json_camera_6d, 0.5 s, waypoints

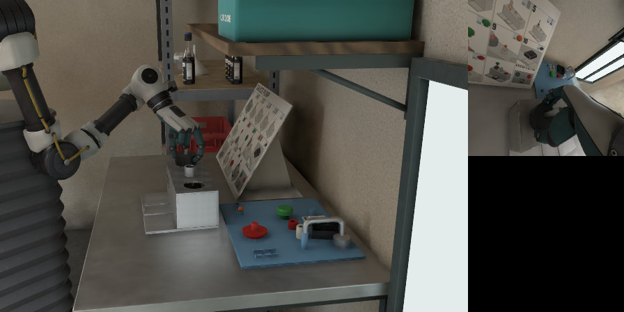R -130 -3 1344, 0 96 28, 91 12 -40, 51, tips 15 14 124, 24 79 126, 7 81 126, -10 42 56, -22 42 51. Base. Camera 517, 0 -96 -29
{"arm": {"position": [-0.130, -0.003, 1.344], "rotation": [0.417, -0.260, 0.871, 0.909, 0.116, -0.400], "gripper": 0.051, "thumb": [0.015, 0.014, 0.124], "index": [0.024, 0.079, 0.126], "middle": [0.007, 0.081, 0.126], "ring": [-0.010, 0.042, 0.056], "little": [-0.022, 0.042, 0.051]}, "base": [0.000, 0.000, 0.000]}

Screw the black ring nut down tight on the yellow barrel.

{"arm": {"position": [-0.130, -0.003, 1.343], "rotation": [-0.228, -0.279, 0.933, 0.974, -0.065, 0.219], "gripper": 0.065, "thumb": [0.015, 0.007, 0.124], "index": [0.024, 0.087, 0.126], "middle": [0.007, 0.087, 0.125], "ring": [-0.010, 0.040, 0.062], "little": [-0.021, 0.039, 0.056]}, "base": [0.000, 0.000, 0.000]}
